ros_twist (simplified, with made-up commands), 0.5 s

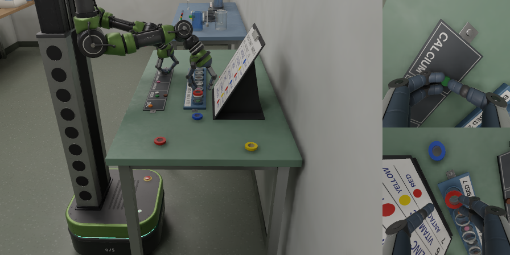R 473 -121 92, 3 -1 -100, -96 28 -4, 46, tips 0 -32 145, 12 31 147, -12 31 147. L 288 258 9, 5 3 -100, 84 53 6, 5, tips 0 11 129, 12 -11 130, -12 -12 130. Base. Camera 500 -1462 655, -5 87 -49, 100 4 -2

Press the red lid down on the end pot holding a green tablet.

right_twist: {linear: {x: 0.014, y: -0.004, z: -0.045}, angular: {x: -0.01, y: -0.01, z: 0.00}}
right_gripper: {position: 0.046}
right_thumb: {thumb_x: 0.000, thumb_y: 0.000, thumb_z: 0.000}
right_index: {index_x: 0.000, index_y: 0.000, index_z: 0.000}
right_middle: {middle_x: 0.000, middle_y: 0.000, middle_z: 0.000}
left_twist: {linear: {x: 0.032, y: 0.004, z: 0.089}, angular: {x: 0.00, y: 0.00, z: 0.02}}
left_gripper: {position: 0.000}
left_thumb: {thumb_x: 0.000, thumb_y: 0.000, thumb_z: 0.000}
left_index: {index_x: 0.000, index_y: 0.000, index_z: 0.000}
left_middle: {middle_x: 0.000, middle_y: 0.000, middle_z: 0.000}
cmd_vel: {linear: {x: 0.000, y: 0.000}, angular: {z: 0.000}}
